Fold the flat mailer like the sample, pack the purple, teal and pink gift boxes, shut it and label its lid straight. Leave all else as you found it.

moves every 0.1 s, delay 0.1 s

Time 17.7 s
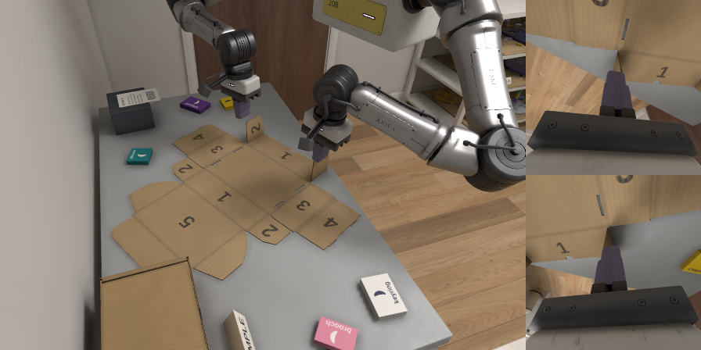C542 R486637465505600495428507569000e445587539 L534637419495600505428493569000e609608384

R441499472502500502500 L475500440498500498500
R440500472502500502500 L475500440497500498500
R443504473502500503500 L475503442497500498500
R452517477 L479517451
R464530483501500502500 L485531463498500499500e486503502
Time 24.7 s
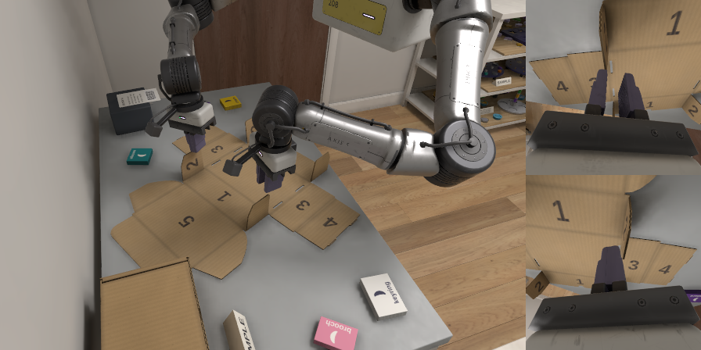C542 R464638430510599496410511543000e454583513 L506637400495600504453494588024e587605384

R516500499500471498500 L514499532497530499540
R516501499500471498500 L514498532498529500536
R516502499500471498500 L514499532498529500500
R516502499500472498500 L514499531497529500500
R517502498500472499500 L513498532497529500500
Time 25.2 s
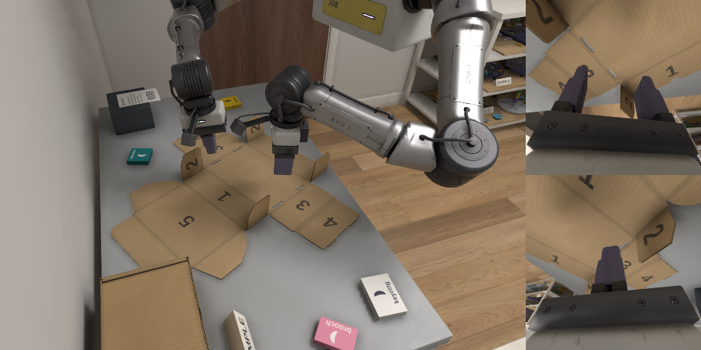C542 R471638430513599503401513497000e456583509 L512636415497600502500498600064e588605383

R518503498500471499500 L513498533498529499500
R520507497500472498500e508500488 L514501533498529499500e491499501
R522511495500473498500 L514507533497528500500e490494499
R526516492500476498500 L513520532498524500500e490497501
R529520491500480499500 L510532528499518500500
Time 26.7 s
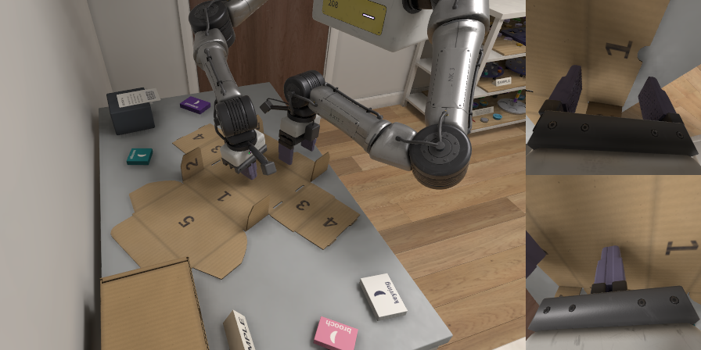C542 R494654424512598513431518430000e469591496 L524654443496600496570506571078e583610388

R500514500 L499510499
R499511500 L499507499
R499512500 L495504495
L491502490
L491502489
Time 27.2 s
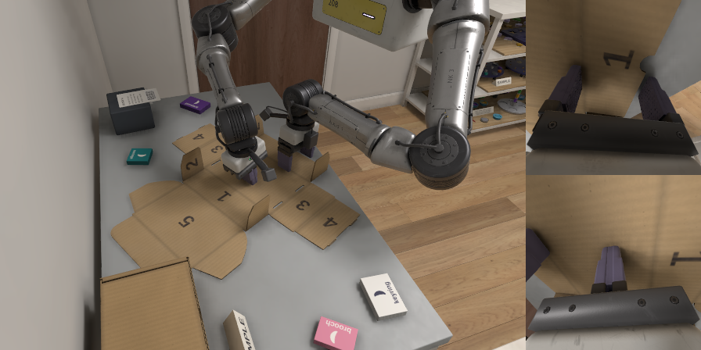C542 R494658425513598513431518429000e471593496 L523658443497600497570504571079e584612388

L494500492
L496496495
L497490496
L496484495
L495482494
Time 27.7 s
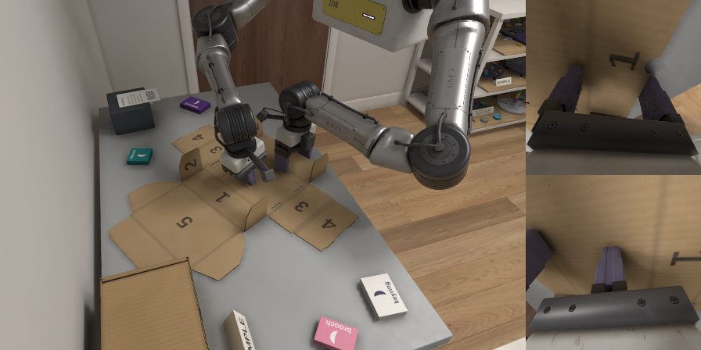C542 R493658424512599512431517430000e471593496 L521657441497600497570504571079e583611388

L493483493
L494484493
L500491499
L507500506
L511512511500500500500
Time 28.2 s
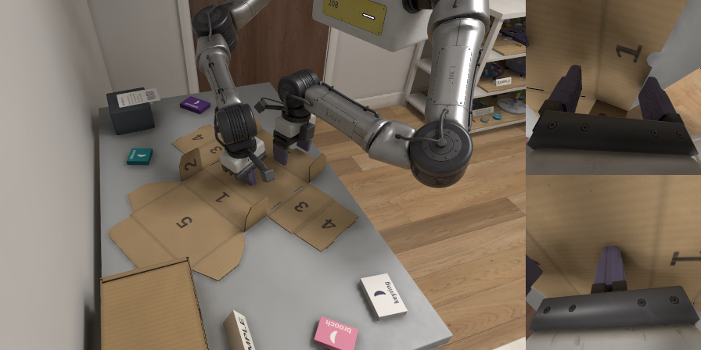C542 R493658424512599512431517430000e471593496 L520650440496600496570505571078e582608386

L509519509
L505518505
L503513502
L501506500
L499502498
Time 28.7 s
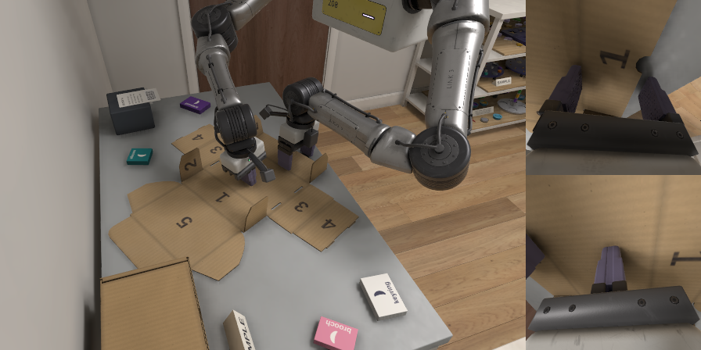C542 R493658424512599512431517430000e471593496 L523657443496600496570505571078e584612388

L495500495
L493500493
L495499495
L497497497
L497492496
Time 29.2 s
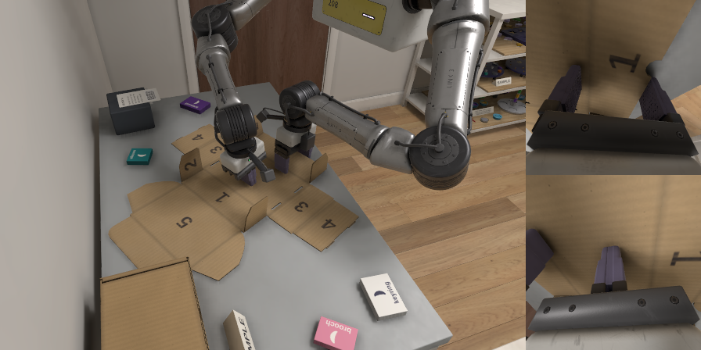C542 R493658424512599512431517430000e471593496 L521658441497600497570504571079e584611388

L496488495
L495486494
L494484493
L492483491
L491485490499499501481
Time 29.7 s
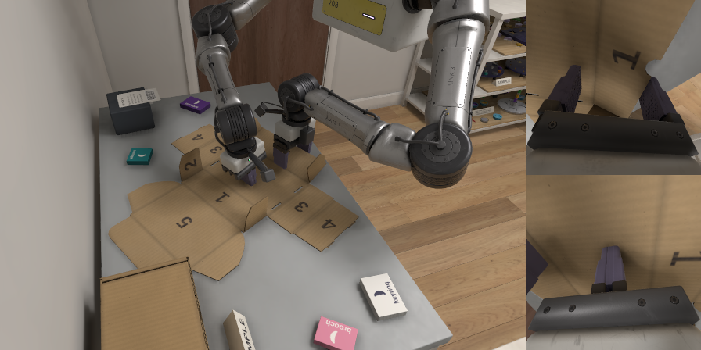C542 R493658424512599512431517430000e471593496 L520652440497600497570504571079e583609387

L492491491501499499500
L493496492503500498460
L495499494502500499460
L497501496500500500460
L499501498499500500460
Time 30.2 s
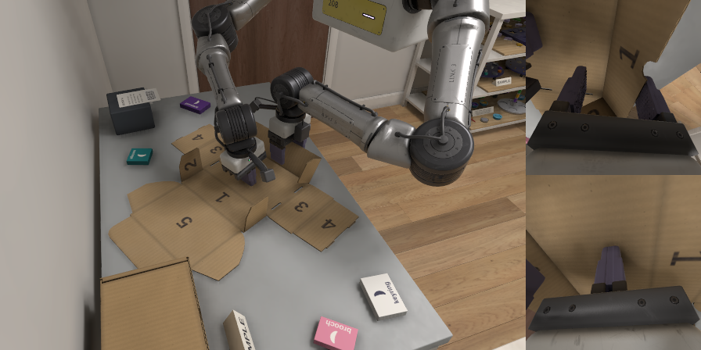C542 R493658424512599512431517430000e471593496 L517648437500600501570499571066e581606386

L499502498499500500460
L500501499499500501460
R502509503500500500540 L501501500500500501466e499497499
R502497503500500500540 L501501500500500500500
R500482503500500500540
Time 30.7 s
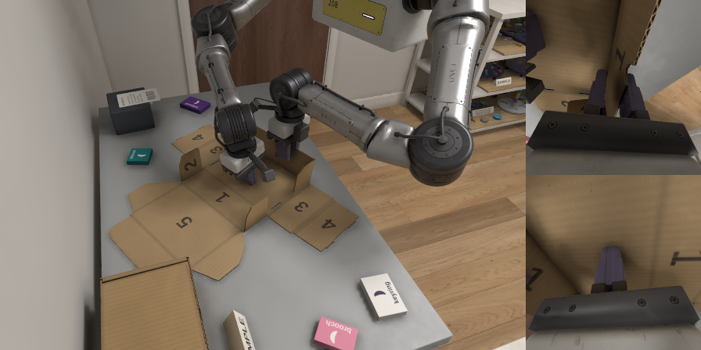C542 R493658424512599512431517430000e471593496 L517648437500600500570500571017e581606385

R488465501498500502540e485477504 L500500500
R471456497496500504540
R456462497494500506540
R449472500493500507540
R447484508494500506540
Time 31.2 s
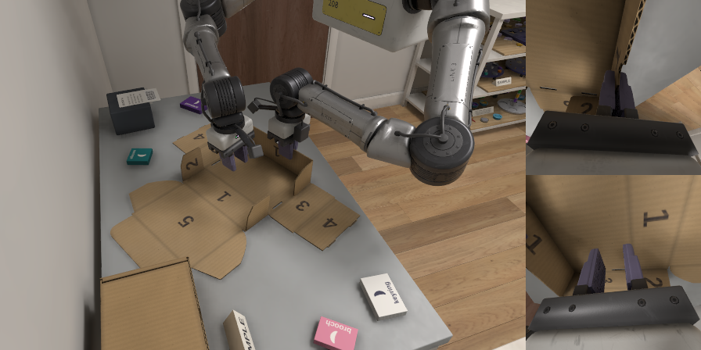C542 R483642424506600506430509429032e463583500 L517648436500600500570500571003e581605385

R450493516496500504540
R461500517498500502536
R475502514
R488502507e495497507
hold
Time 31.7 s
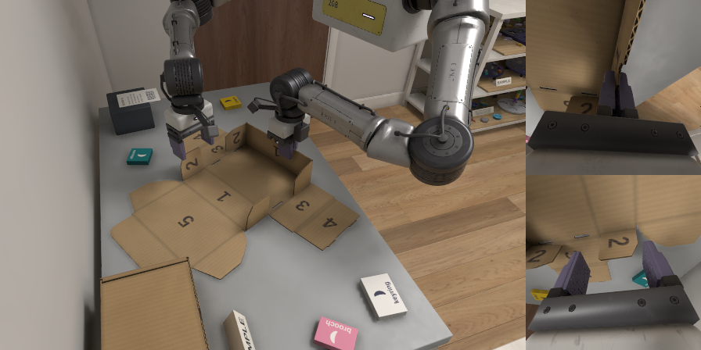C542 R460638430500600500430500429077e454580511 L517648437499600500570501571003e581605385

hold
hold
hold
R500509501
R500518501
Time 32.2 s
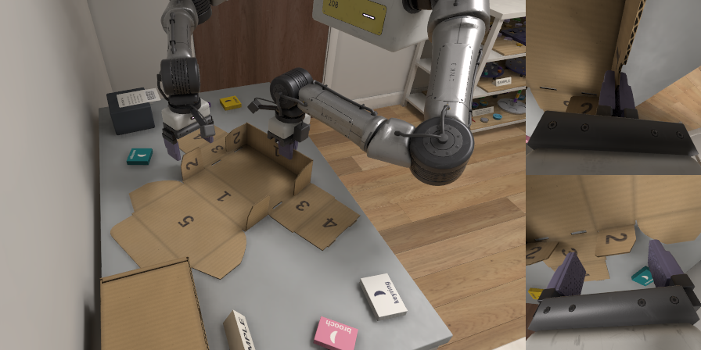C542 R459638430500600500430500429086e454579511 L517648437500600500570500571003e581605385

R501523500
R501522500
R501517501
R502511502
R506505506
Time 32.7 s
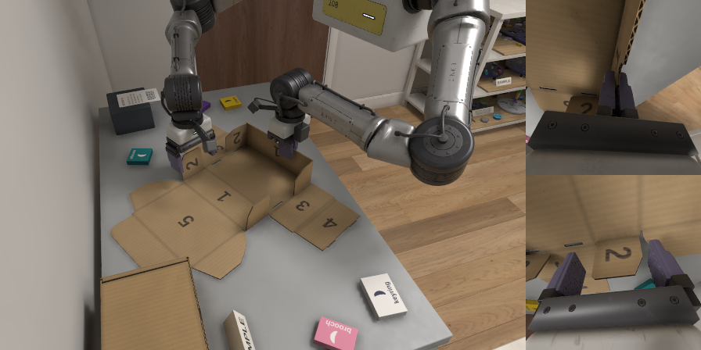C542 R459648431500600500430500429086e456584511 L517648437500600500570500571003e581605385

R511501512
R511496512
R509493510
R509490509
R511489510
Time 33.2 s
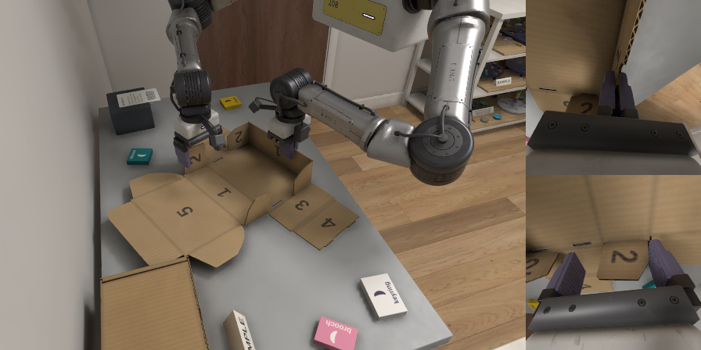C542 R464646435499600499430499429087e453584515 L518648437501600501572499569003e581605385

R513490513e494493507
R515491515e494494508
R516493517e494496510
R517496517502500498495e495498510
R517499517
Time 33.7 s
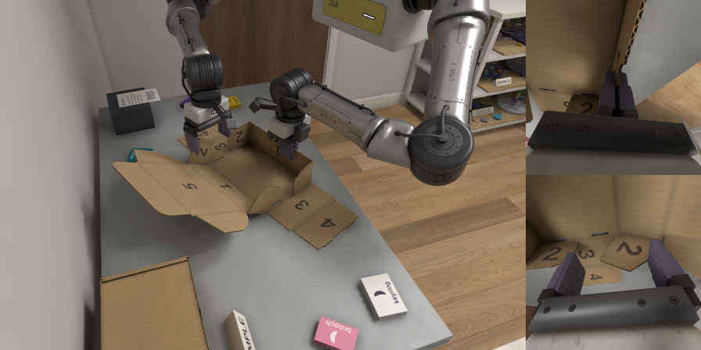C542 R469641441499600499430498429087e450581519 L518648437501600501573498569003e581605385

R515501516501500499485
R513504514
R511506511502500498476
R508508508
R506510506502500498488
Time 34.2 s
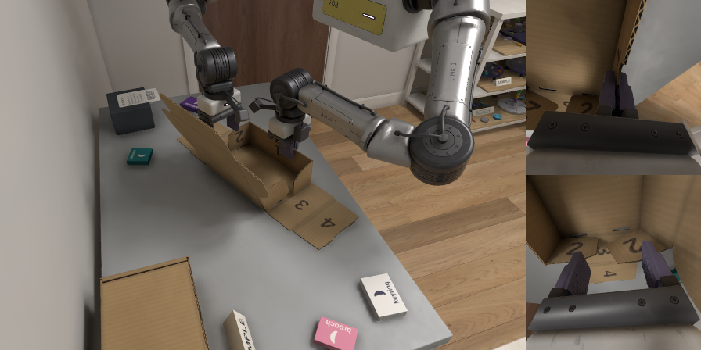C542 R476640447499600499430498428065e448581523 L518648437501600501573499569003e581605385

R505511505
R505511504501500499496
R503510502
hold
hold
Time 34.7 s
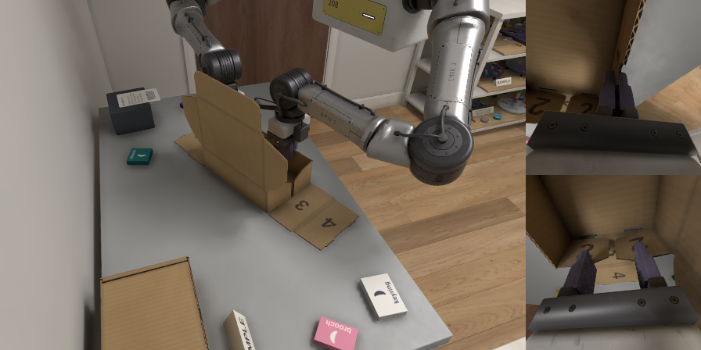C542 R478642449499600499430498428053e448582524 L517648437500600500571500570003e580605385

hold
hold
L500500500500500500500
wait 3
R500508501 L500500500500500500522
R501510501
hold
L501497500500499500500
L502484499500498500500
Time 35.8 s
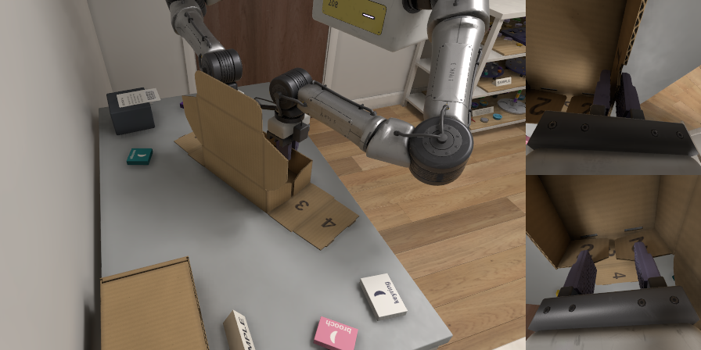C542 R478642449499600499430499428053e448582524 L517648437500600500571500570017e580605385

L503470496500496500475
L509471484500487500500
L516480471500477499500
L522491463500471499500
L523497462500469500500
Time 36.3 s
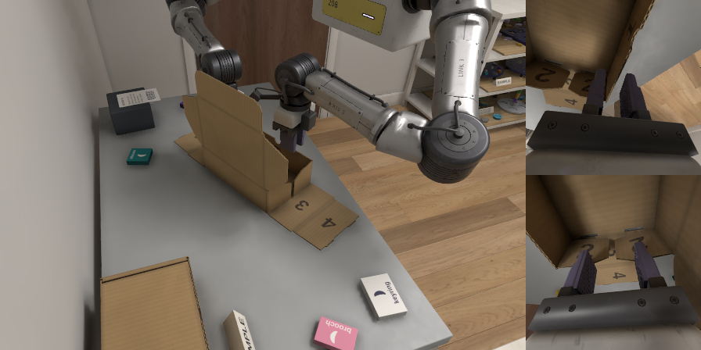C542 R478642449499600499430499428053e448582524 L519637432499600500561500579023e585600381

L523500461500468500500
L522500461500469499500
L522500461500469500500
L522501461500468500500
L523501461500468500500
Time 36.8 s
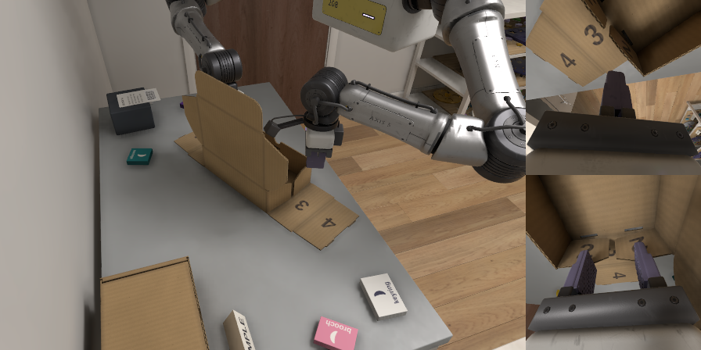C542 R478642449499600499430499428053e448582524 L532636410500600500502500600000e607595377

L522500461500469500500
L522501461500469499500
L522505461500469499500
L520519465500472500500
L517532472499477500500
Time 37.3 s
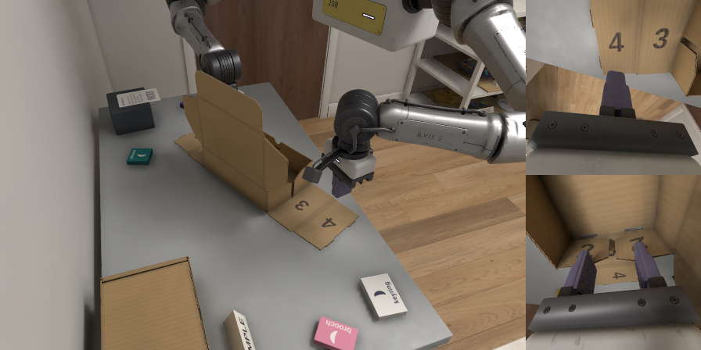C542 R478642449499600499430499428053e448582524 L543637389500600501446500584000e624588377

L510534484499486500500e507503503
L504528494
L501516499
L501506501
L501500500500500500500
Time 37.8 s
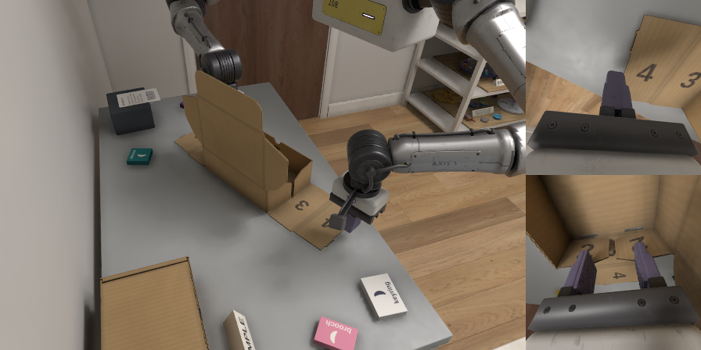C542 R478642449499600499430499428053e448582524 L548651381500600500429500570000e628589378

hold
R500510501 L500501500
R500512501 L498508500500501500500
R500514501 L496516500500502500500
L497517500500502500500
L499515500
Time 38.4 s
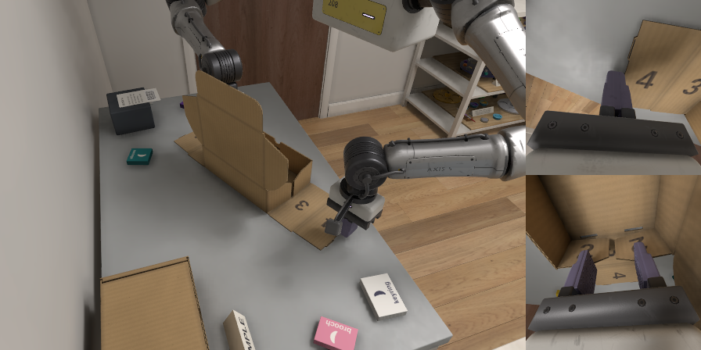C542 R478642449499600499430499428052e448582524 L547654381500600500430500571000e627591379

L501511500
L500507501
L495502505
L491502509
R500514501501500498500 L492502509
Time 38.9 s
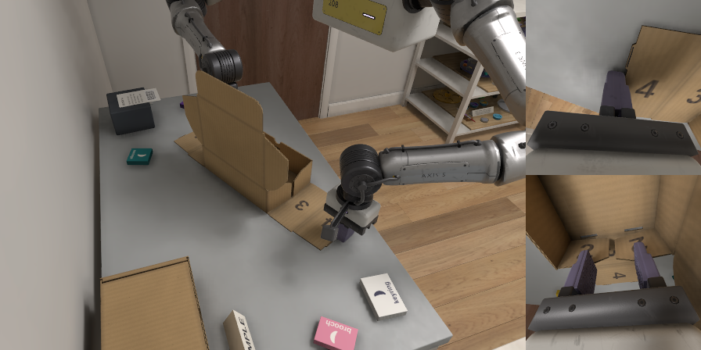C542 R478642449498600499430498428052e448582524 L545659381500600500430500572000e625594379

L494501507
L494496507
R499514502 L494489507
L495484506
L497483506
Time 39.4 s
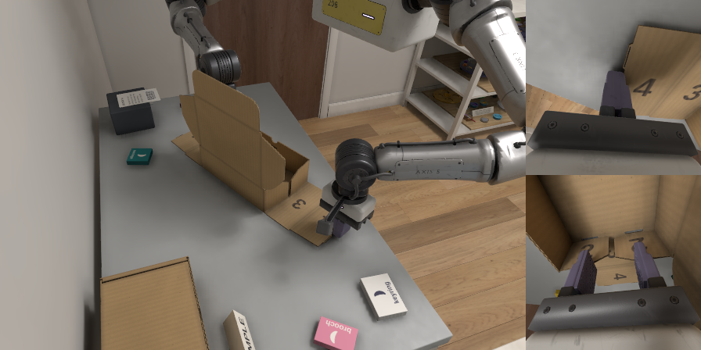C542 R477642449498600500430499429052e448582524 L544656382501600499430501571000e624594379

L496483507
L495483509
L493483510
L494486510
L501496502
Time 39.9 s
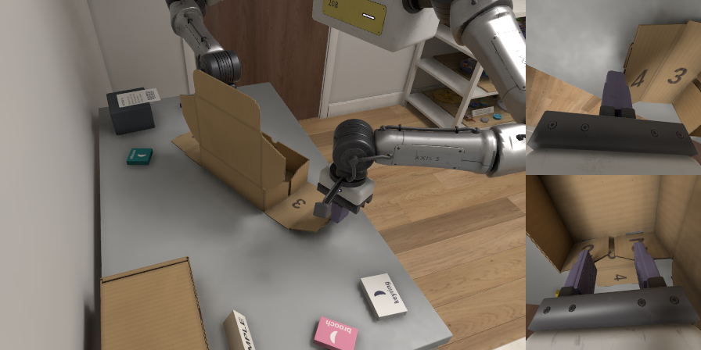C542 R477642449499600500430499429052e448582524 L541647385501600499430501571000e623592378

L511507493
L515518488
L513525489
L508526494
L504522499
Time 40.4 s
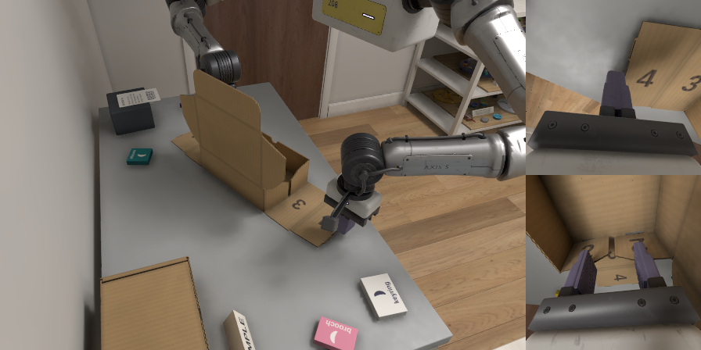C542 R477642449499600499430499429052e449582524 L545654381500600500430500572000e626592379

L501514502
L499506504
L496501507
L494500510
L495497507502500502500
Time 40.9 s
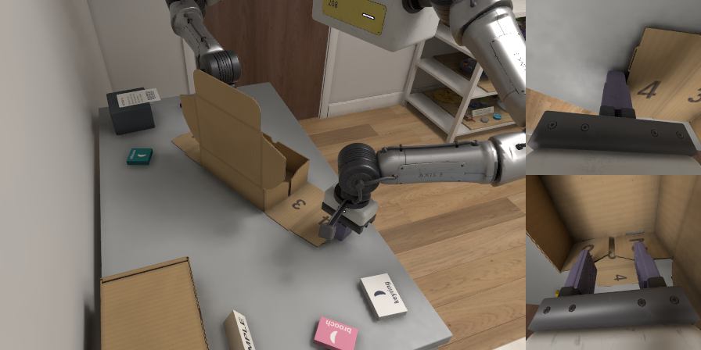C542 R477642449499600500430499429052e449582524 L544659382500600500430500572000e625595380

L498494504505500504500
L497491505507500506500
L496489507508501508540
L495488508507501508540
L494489508506501506540
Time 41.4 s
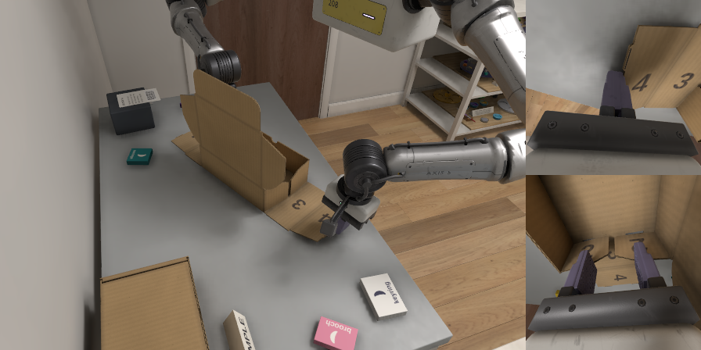C542 R477642448499600500430499429052e449582524 L543655383492599508430489571000e627593379

L492491511505500504540
L490492513504500503540
L486495519504501504540e492503499
L483498522504501504540e490504499
L484504523505501504532
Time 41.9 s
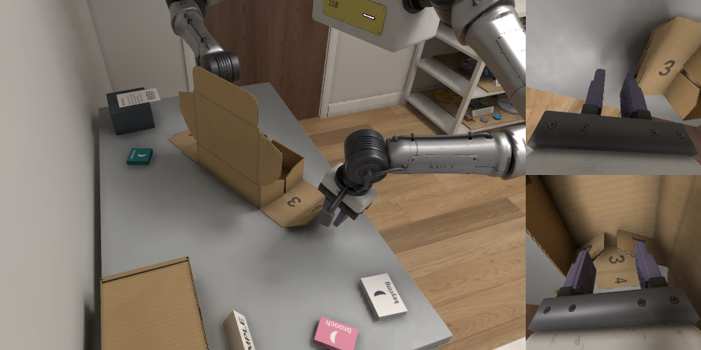C542 R477642448499600500430499429054e449583524 L538649388484597516432478570029e627592379

L485508519505501504500
L486515519504500503500
L485521521
L488520517497500497500
L491518513493501493500
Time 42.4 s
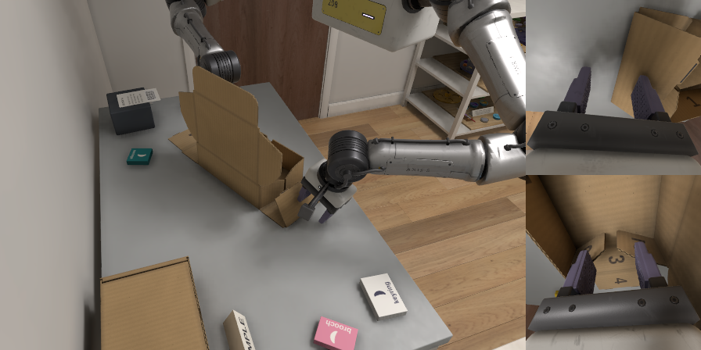C542 R477642448499600499430499428054e449583524 L530654397479595521433470568056e621598380

L492512512494501494500
L492504512
L492503512
L493502511
L495499508503500503500
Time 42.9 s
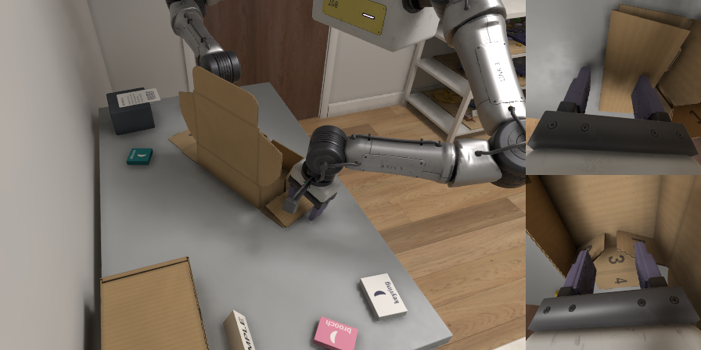C542 R477642448499600499430499428054e449583524 L525657402486598515432479571056e613603381

L499495504506500506500
L502491501510499509500
L502488501513500512500
L501485502514500513500
L501484502513500513500
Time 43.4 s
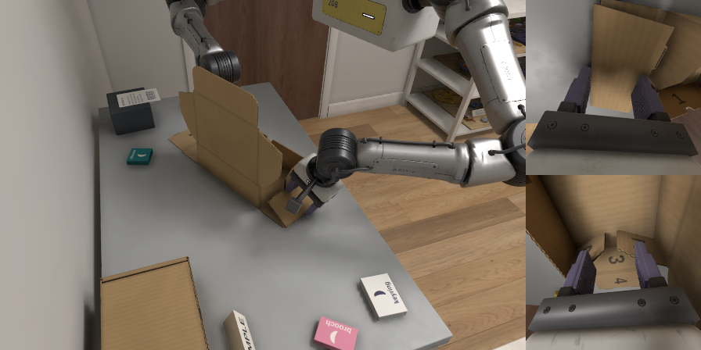C542 R477642448499600499430499428054e449583524 L524652403471591530437458565056e617602381

L500483503513500513500
L499483504513500513500
L498485504512500511500
L497487505509500509482
L495489508505500505500
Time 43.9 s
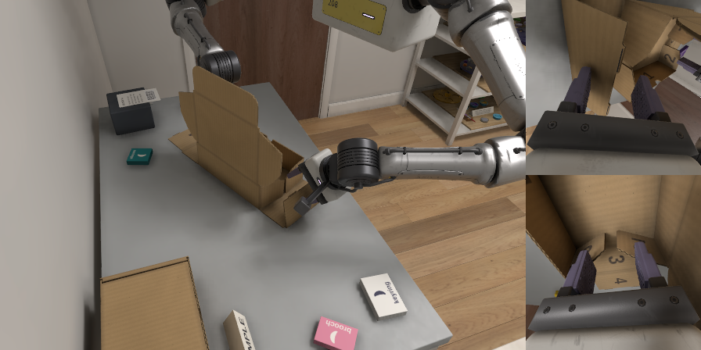C542 R477642448499600499430499428054e449583524 L523644404454575547448434554056e626600382

L495492510
L497496512501500500500
L501499514
L503501517499500498500
L503503518497500496500
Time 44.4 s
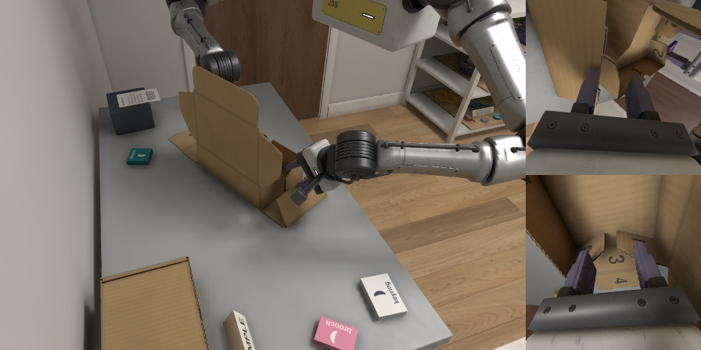C542 R477642448499600499430499428054e449583524 L521640409451571550451429551038e625601382

L502503518493500493500
L501504516490500490500
L501502510492500492500
L501501504
hold
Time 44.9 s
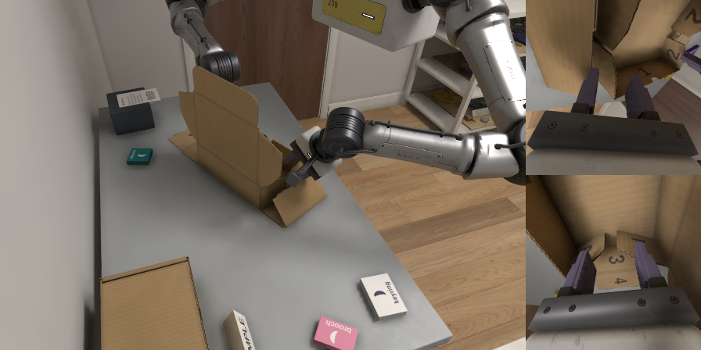C542 R477642448499600499430499428054e449583524 L521641416460582541443443559038e620602382

hold
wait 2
L503502502
hold
L503502502
hold
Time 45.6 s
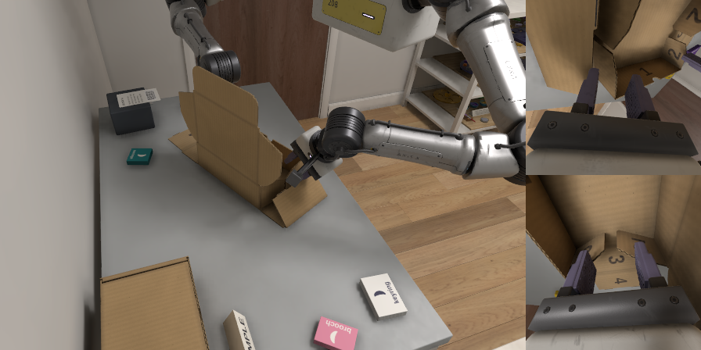C542 R477642448499600499430499428054e449583524 L521641416460582541443443559038e620602382

hold
L502493496497500497524
L502486490494500494500
L503489481489500489500e485487491
L505498476485500485500
L505501475484500484500
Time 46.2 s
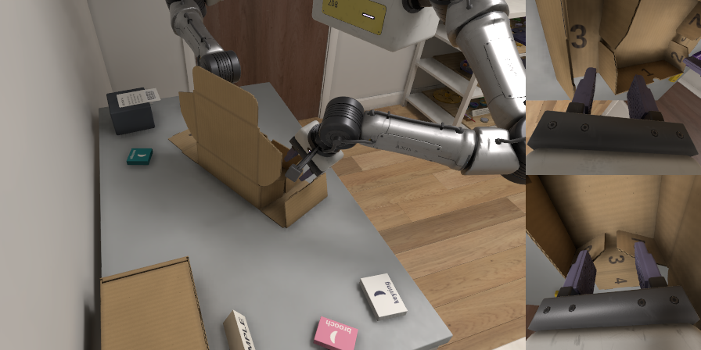C542 R477642448499600499430499428054e449583524 L522637412468588534438453563049e617599380

L505502479486500486500
L504502487491500492500
L503501496
hold
hold
